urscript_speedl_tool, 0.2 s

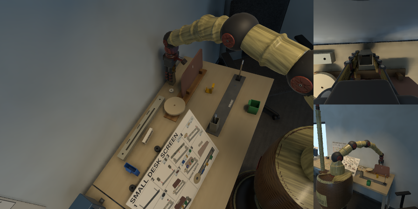R -62 860 833, -11 99 8, 53 -1 85, 41. Base. Camera 929, -14 80 58, 98 18 0

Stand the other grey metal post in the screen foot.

speedl(in_tool([0.024, 0.000, -0.130, 0.00, 0.00, 0.00]), a=5)
rq_move(196)
set_base([0.000, 0.000, 0.00])
